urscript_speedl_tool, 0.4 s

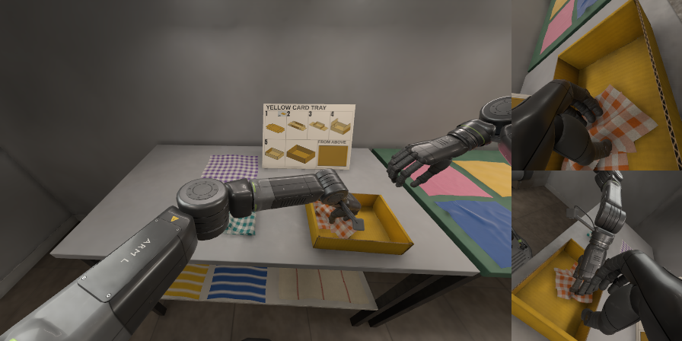R 417 321 349, -18 98 -1, -98 -18 -5, 37, tips 15 21 125, 21 73 125, 4 73 125, -13 74 121, -27 76 109. L 284 495 356, -2 99 12, -95 2 -31, 34, tips 14 -20 124, 21 -71 125, 4 -68 125, -13 -67 122, -28 -70 109. Base. Head 2 34. Camera 1355, 0 62 78, 100 1 0

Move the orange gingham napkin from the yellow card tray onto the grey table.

speedl(in_tool([-0.001, 0.000, 0.001, 0.00, 0.00, 0.00]), a=5) # right
rq_move(156) # right
set_thumb([0.000, 0.000, 0.000]) # right
set_index([0.000, 0.000, 0.000]) # right
set_middle([0.000, 0.000, 0.000]) # right
set_ring([0.000, 0.000, 0.000]) # right
set_little([0.000, 0.000, 0.000]) # right
speedl(in_tool([-0.001, 0.000, -0.003, 0.00, 0.00, 0.00]), a=5) # left
rq_move(200) # left
set_thumb([0.002, -0.012, 0.001]) # left
set_index([0.000, 0.013, 0.000]) # left
set_middle([0.000, 0.016, 0.000]) # left
set_ring([0.000, 0.020, 0.000]) # left
set_little([0.000, 0.016, 0.000]) # left
set_base([0.000, 0.000, 0.000])
set_head([0.00, 0.00])
